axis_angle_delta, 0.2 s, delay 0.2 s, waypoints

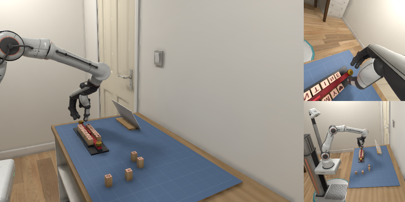R 494 314 80, 1 2 -100, -59 81 0, 41, tips 21 35 176, 34 98 178, 9 98 178, -14 57 94, -31 55 84. Base. Camera 344 -891 489, 41 87 -26, 91 -42 3

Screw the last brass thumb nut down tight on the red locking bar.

position: 0.1 -0.1 -0.1; rotation: -0.04 0.03 1.00 21.4; gripper: 4.2; thumb: 0.0 0.0 0.0; index: 0.0 0.0 0.0; ring: 0.0 0.0 0.0; little: 0.0 0.0 0.0
base: 0.0 0.0 0.0
